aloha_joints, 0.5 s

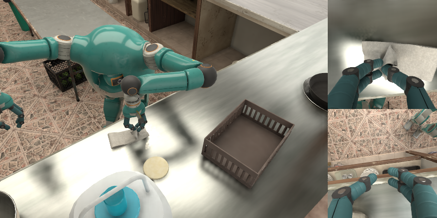R joints 129 63 -75 75 106 -107 -87, 573 -220 139, -1 0 -100, -64 77 0, 20, tips 0 -19 146, 12 18 146, -12 18 147. L joints 112 80 -66 120 -74 95 11, 434 211 35, 0 -1 -100, 56 -83 0, 0, tips 0 7 145, 12 -6 147, -12 -7 145. Torso joints 386. Camera 1063 426 816, -69 -11 -71, -15 99 0
[1.949, 1.392, -1.144, 2.086, -1.288, 1.656, 0.191, 0.00, 0.000, 0.007, 0.145, 0.012, -0.006, 0.147, -0.012, -0.007, 0.145, 2.245, 1.108, -1.310, 1.307, 1.848, -1.860, -1.521, 0.16, 0.000, -0.019, 0.146, 0.012, 0.018, 0.146, -0.012, 0.018, 0.147, 0.386]

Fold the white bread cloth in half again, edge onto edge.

[1.949, 1.391, -1.145, 2.086, -1.288, 1.656, 0.192, 0.22, 0.000, 0.023, 0.145, 0.012, -0.022, 0.146, -0.012, -0.022, 0.146, 2.245, 1.108, -1.310, 1.306, 1.848, -1.859, -1.522, 0.16, 0.000, -0.019, 0.146, 0.012, 0.018, 0.146, -0.012, 0.018, 0.147, 0.386]
